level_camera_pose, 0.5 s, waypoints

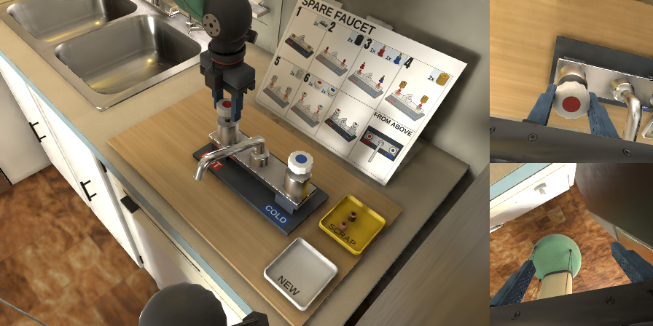R -50 594 113, 0 100 0, 53 0 -85, 110. L -21 510 594, 0 100 0, 70 0 -71, 44. Base. Camera 1575, 2 75 66, 100 -3 0
R488649278500600500553500415110 L495628399500600500570500429044 B500500500

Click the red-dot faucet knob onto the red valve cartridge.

R487649278 L495630398500600500570500429034
